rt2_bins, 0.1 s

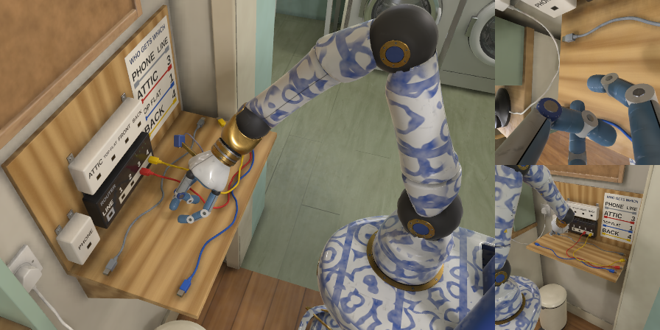R 541 101 106, 48 59 -65, -39 -52 -76, 31, tips 0 29 102, 18 10 146, -18 10 146. Base. Camera 223 568 827, 22 -65 -73, -95 -33 0

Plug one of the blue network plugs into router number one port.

0 119 137 124 130 128 148 199 128 128 128 128 128 128 128 128 128 128 128 128
